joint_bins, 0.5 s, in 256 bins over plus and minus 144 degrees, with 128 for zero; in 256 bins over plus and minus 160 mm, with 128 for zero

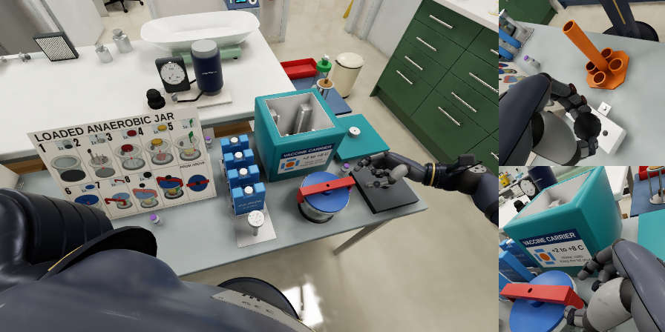R joints 59 43 -78 67 147 -60 -26, 538 -130 146, -55 69 -48, 78 62 0, 23, tips 15 20 124, 16 73 126, 7 43 74, -10 40 66, -22 39 60. L joints 105 123 -125 54 116 -100 -149, 14 678 87, 0 -1 -100, -18 98 0, 28, tips 15 -24 124, 23 -68 125, 6 -67 125, -10 -42 57, -21 -41 51. Torso joints 731. Base. Camera 116 31 651, 52 24 -82, 42 -91 0

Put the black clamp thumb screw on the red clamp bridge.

128 128 128 128 128 128 128 61 128 128 128 128 128 128 128 128 128 128 128 128 128 128 128 124 133 134 148 129 133 143 36 128 128 128 128 128 128 128 128 128 127 127 127 128 128 128 128 128 128 128
